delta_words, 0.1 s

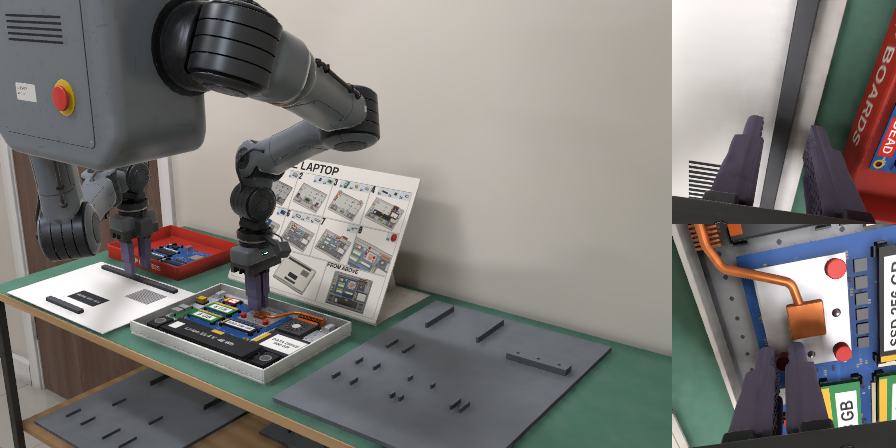R -166 633 1520, 0 100 0, -61 0 -79, 10. L -454 628 1729, -1 100 0, 64 0 77, 32. Base. Camera 671, -1 30 95, 100 2 0

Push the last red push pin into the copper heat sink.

R down 7 away 1 tipaway 0 close 10 L right 0 B500500500
